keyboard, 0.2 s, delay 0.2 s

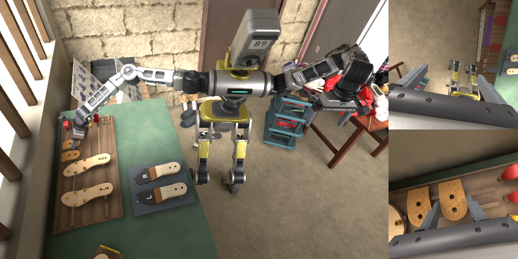R -568 975 797, -46 87 -14, -29 0 96, 57. L 497 557 591, 0 100 0, -100 0 -4, 110. Base. Camera 1787, 5 72 69, 100 -6 0

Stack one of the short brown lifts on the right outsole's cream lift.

R> d6 r14 s7 x6
